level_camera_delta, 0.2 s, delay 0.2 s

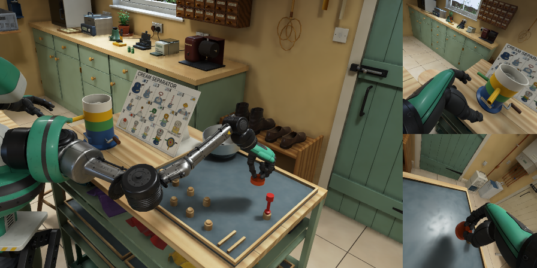R 220 611 923, 0 100 0, 98 0 18, 8, tips 15 33 124, 23 56 125, 7 55 124, -10 41 61, -21 40 55. L -607 567 1257, 81 58 11, 14 -1 -99, 86, tips 15 4 124, 24 -97 125, 6 -97 126, -10 -41 66, -22 -39 60. Base. Camera 738, 2 45 89, 100 -5 0

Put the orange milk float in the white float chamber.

R415476554500477501492t501503499i500497499m500499500r500500500l500500500 L500500500500500500501t500501500m500500500r500500500l500500500 B500500500
